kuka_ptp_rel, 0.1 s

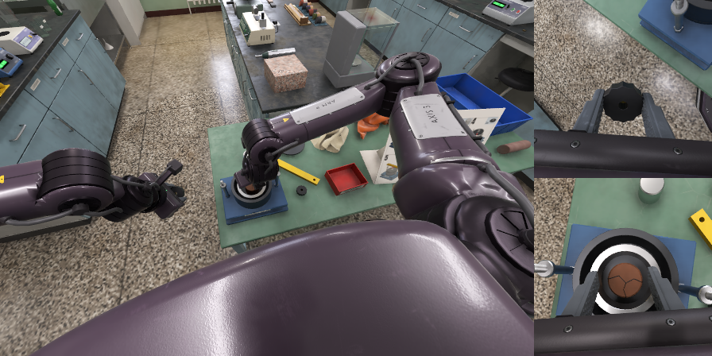R joints 90 34 -107 123 -70 -36 -12, 439 -81 165, 46 6 -89, 13 -99 0, 57. L joints 115 49 -124 135 -58 -25 104, 430 148 219, 47 -10 -88, -82 -43 -39, 42. Torso joints 781. Base. Head -20 59. Camera 119 -23 696, 48 -18 -86, -35 -94 0

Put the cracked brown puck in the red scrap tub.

R: PTP_REL {A1 -1.07, A2 -0.04, A3 -0.73, A4 -0.82, A5 1.42, A6 -1.14, A7 -1.23}
L: GRIP(32.6)
